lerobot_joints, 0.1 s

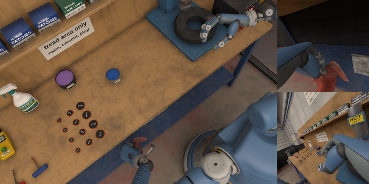R joints 148 74 46 126 -23 -21 6, 511 -139 1119, -13 86 -49, 90 31 30, 46, tips 26 39 198, 37 110 200, 8 110 200, -22 112 194. L joints 76 85 49 123 -13 47 -39, 472 502 482, 25 -25 -93, -82 -57 -7, 0, tips 28 -61 196, 38 -86 199, 7 -86 199, -22 -82 194. Torso joints 62. Camera 55 566 2170, 40 -19 -90, -60 -80 -9
{"right_j1.pos": 147.9, "right_j2.pos": 73.9, "right_j3.pos": 45.9, "right_j4.pos": 126.4, "right_j5.pos": -22.7, "right_j6.pos": -21.5, "right_j7.pos": 6.0, "right_grip.pos": 30, "right_thumb_x.pos": 26.1, "right_thumb_y.pos": 38.8, "right_thumb_z.pos": 198.5, "right_index_x.pos": 36.5, "right_index_y.pos": 110.5, "right_index_z.pos": 200.2, "right_middle_x.pos": 7.5, "right_middle_y.pos": 110.1, "right_middle_z.pos": 199.6, "right_ring_x.pos": -22.1, "right_ring_y.pos": 111.5, "right_ring_z.pos": 193.8, "left_j1.pos": 75.8, "left_j2.pos": 84.8, "left_j3.pos": 49.1, "left_j4.pos": 123.4, "left_j5.pos": -12.8, "left_j6.pos": 47.0, "left_j7.pos": -38.7, "left_grip.pos": 0, "left_thumb_x.pos": 28.5, "left_thumb_y.pos": -61.0, "left_thumb_z.pos": 195.5, "left_index_x.pos": 37.7, "left_index_y.pos": -86.2, "left_index_z.pos": 198.9, "left_middle_x.pos": 6.6, "left_middle_y.pos": -85.5, "left_middle_z.pos": 198.8, "left_ring_x.pos": -21.9, "left_ring_y.pos": -81.9, "left_ring_z.pos": 194.1, "t1.pos": 62.4}

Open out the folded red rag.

{"right_j1.pos": 148.1, "right_j2.pos": 73.8, "right_j3.pos": 45.7, "right_j4.pos": 126.4, "right_j5.pos": -22.9, "right_j6.pos": -21.4, "right_j7.pos": 6.2, "right_grip.pos": 29, "right_thumb_x.pos": 26.0, "right_thumb_y.pos": 38.8, "right_thumb_z.pos": 198.5, "right_index_x.pos": 36.5, "right_index_y.pos": 110.5, "right_index_z.pos": 200.2, "right_middle_x.pos": 7.5, "right_middle_y.pos": 110.0, "right_middle_z.pos": 199.6, "right_ring_x.pos": -22.2, "right_ring_y.pos": 111.7, "right_ring_z.pos": 193.8, "left_j1.pos": 76.4, "left_j2.pos": 90.8, "left_j3.pos": 48.9, "left_j4.pos": 126.7, "left_j5.pos": -17.2, "left_j6.pos": 43.0, "left_j7.pos": -37.5, "left_grip.pos": 0, "left_thumb_x.pos": 29.0, "left_thumb_y.pos": -77.3, "left_thumb_z.pos": 190.2, "left_index_x.pos": 36.7, "left_index_y.pos": -73.5, "left_index_z.pos": 193.9, "left_middle_x.pos": 7.2, "left_middle_y.pos": -79.7, "left_middle_z.pos": 196.2, "left_ring_x.pos": -21.9, "left_ring_y.pos": -81.8, "left_ring_z.pos": 194.1, "t1.pos": 62.4}
